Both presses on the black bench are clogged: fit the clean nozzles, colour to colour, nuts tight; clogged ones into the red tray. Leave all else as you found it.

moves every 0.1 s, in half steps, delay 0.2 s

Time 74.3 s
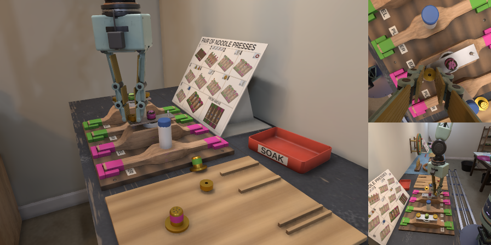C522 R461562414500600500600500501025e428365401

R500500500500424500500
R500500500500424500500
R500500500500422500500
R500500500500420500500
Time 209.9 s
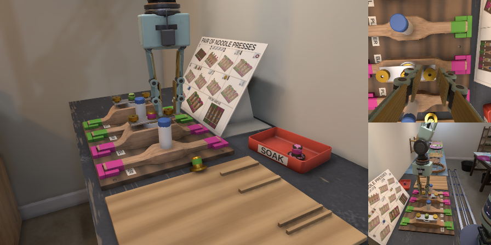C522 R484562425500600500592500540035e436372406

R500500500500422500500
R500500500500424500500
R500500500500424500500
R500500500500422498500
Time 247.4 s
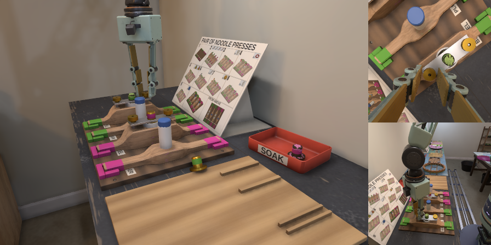C522 R461562473500600500408500539035e420373436

hold
hold
hold
hold
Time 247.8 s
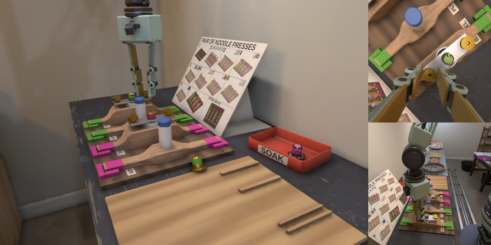C522 R461562473500600500408500540026e420373436

hold
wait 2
R500500500500472500500
R500500500500444500500
R500500500500432500500
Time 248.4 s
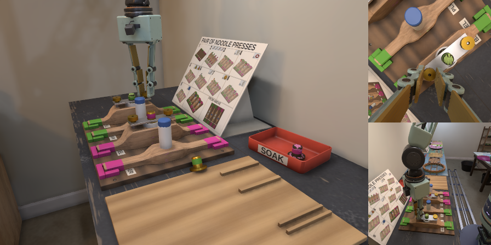C522 R461562473500600500407500537025e420373436

R500500500500426500500
R500500500500424500500
R500500500500424500500
R500500500500422500500
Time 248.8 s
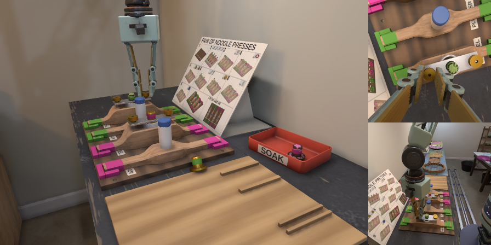C522 R461562473500600500401500483025e420374436

R500500500500422500500
R500500500500422500500
R500500500500420500500
R500500500500422500500
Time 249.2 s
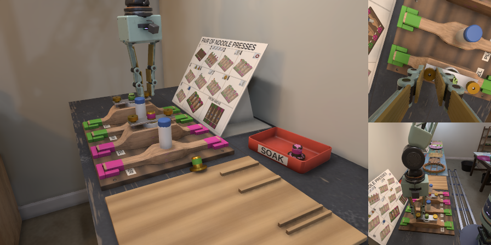C522 R461562473500600500428500430025e420373436

R500500500500422500500
R500500500500422500500
R500500500500422500500
R500500500500424500500
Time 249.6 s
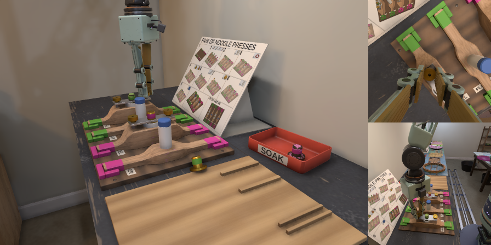C522 R461562473500600500481500402025e420373436

R500500500500424500500
R500500500500422500500
R500500500500422500500
R500500500500424500500
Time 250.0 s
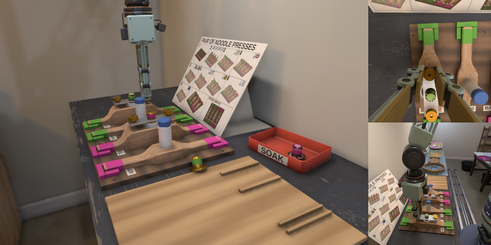C522 R461562473500600500540500408025e419373436

R500500500500422500500
R500500500500420500500
R500500500500422500500
R500500500500422500500
